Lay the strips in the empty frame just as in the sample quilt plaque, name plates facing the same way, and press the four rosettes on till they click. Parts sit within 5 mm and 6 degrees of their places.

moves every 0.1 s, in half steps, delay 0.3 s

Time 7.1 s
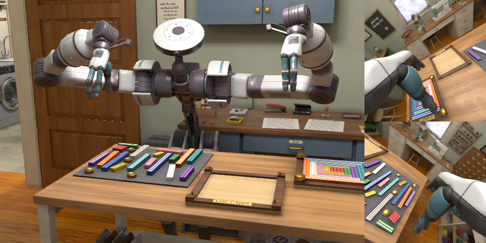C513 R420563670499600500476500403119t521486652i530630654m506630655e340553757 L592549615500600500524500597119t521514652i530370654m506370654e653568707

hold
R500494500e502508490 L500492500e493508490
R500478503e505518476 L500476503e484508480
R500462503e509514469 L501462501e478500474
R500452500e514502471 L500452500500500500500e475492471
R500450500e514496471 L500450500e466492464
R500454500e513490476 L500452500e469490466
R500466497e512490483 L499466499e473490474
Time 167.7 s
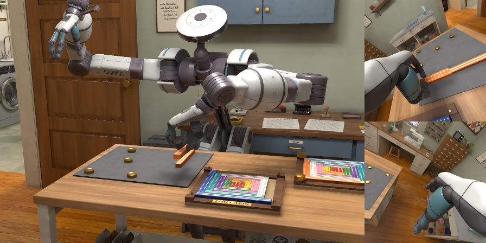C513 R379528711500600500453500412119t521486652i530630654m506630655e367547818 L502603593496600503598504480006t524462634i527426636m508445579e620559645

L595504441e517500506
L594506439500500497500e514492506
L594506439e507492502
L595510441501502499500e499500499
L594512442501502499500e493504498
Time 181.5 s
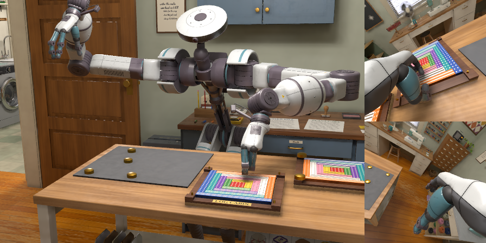C513 R379528711500600500453500412119t521486652i530630654m506630655e367547818 L551618582489599501521501598020t524469634i525412635m509445590e661560670

L426476561500518497500
L421482565500520497500e472492476
L419488568500520497500e466490472
L417490567499520499500e461492470
L417494570500520497500e459500468
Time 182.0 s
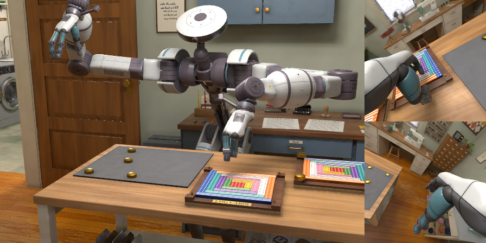C513 R379528711500600500453500412119t521486652i530630654m506630655e367547818 L537610594491600502532501595023t524472633i525412635m509446592e657559667

L417494570500520497500e452494466
L419498568500520497500
L417496567500520500500
L419502568501520499500
L419500568499520499500e435498465
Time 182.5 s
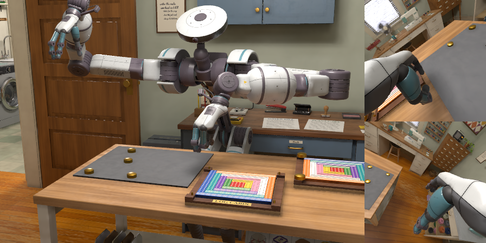C513 R379528711500600500453500412119t521486652i530630654m506630655e367547818 L515608612494600502549501587023t524472633i525412635m509446592e646557658

L417502567499520499500e433492467
L417504570499520499500e427496467
L417504570499520499500e423500468
L419508568500520497500e417500470
L417504567499520499500e417496473
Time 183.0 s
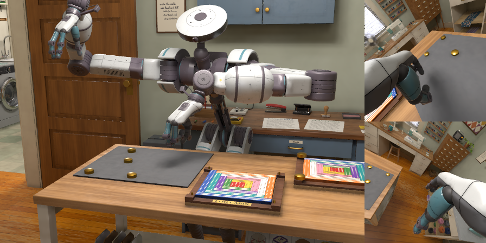C513 R379528711500600500453500412119t521486652i530630654m506630655e367547818 L493608630496600502564501577023t524472633i525412635m509446592e630556649

L419512568499520499500e412502476
L419514568499520499500e412506479
L417514567500520500500e410504483
L420518567500518500500e413508486
L424522565497518500500e411512490
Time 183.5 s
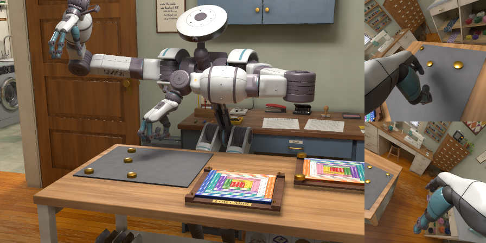C513 R379528711500600500453500412119t521486652i530630654m506630655e367547818 L471610649499600501577500564023t524472633i525412635m509446592e608556641

L433528557497516500500e422516493
L446532545500514500500e438518498
L469532526500508500500e466518499
L487526509
L497516503
